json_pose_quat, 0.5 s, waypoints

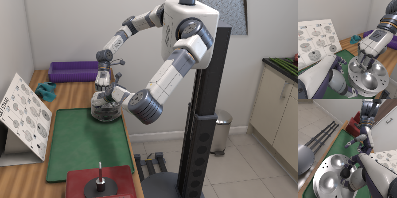R 402 -159 139, 0 -1 -100, 14 99 -1, 39, tips 14 20 124, 24 73 125, 7 74 125, -10 41 65, -22 39 59. L 420 -63 146, -20 -55 -81, -93 36 -2, 61, tips 15 5 124, 15 -98 125, 6 -44 74, -10 -41 66, -22 -39 60. Base. Camera 466 1201 862, -20 -86 -48, -98 19 6
{"right": {"position": [0.402, -0.159, 0.139], "rotation": [0.002, 0.070, 0.998, -0.006], "gripper": 0.039, "thumb": [0.014, 0.020, 0.124], "index": [0.024, 0.073, 0.125], "middle": [0.007, 0.074, 0.125], "ring": [-0.010, 0.041, 0.065], "little": [-0.022, 0.039, 0.059]}, "left": {"position": [0.420, -0.063, 0.146], "rotation": [0.250, 0.534, -0.787, 0.180], "gripper": 0.061, "thumb": [0.015, 0.005, 0.124], "index": [0.015, -0.098, 0.125], "middle": [0.006, -0.044, 0.074], "ring": [-0.010, -0.041, 0.066], "little": [-0.022, -0.039, 0.060]}, "base": [0.000, 0.000, 0.000]}

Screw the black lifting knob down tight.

{"right": {"position": [0.402, -0.158, 0.139], "rotation": [0.000, -0.313, 0.950, 0.001], "thumb": [0.015, 0.020, 0.124], "ring": [-0.010, 0.040, 0.066], "little": [-0.021, 0.039, 0.058]}, "left": {"position": [0.442, -0.100, 0.146], "rotation": [0.256, 0.406, -0.869, 0.120], "index": [0.015, -0.099, 0.125], "little": [-0.021, -0.039, 0.060]}}
